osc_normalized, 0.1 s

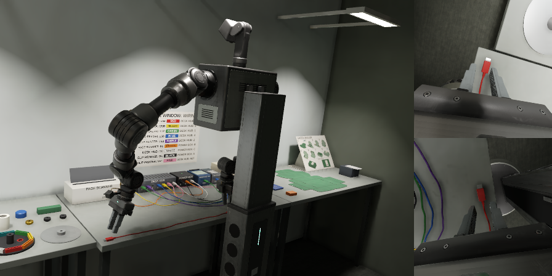R 86 -74 816, -1 -17 -98, -100 9 0, 29. L 149 539 814, 1 34 -94, 100 -6 -1, 29. Base. Camera -978 1226 1436, 68 -71 -17, -70 -70 10

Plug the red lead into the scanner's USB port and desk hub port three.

[-0.008, -0.004, 0.000, 0.000, 0.000, -0.023, 0.47, 0.041, -0.012, -0.002, -0.001, 0.000, -0.018, 0.47, 0.000, 0.000, 0.015]
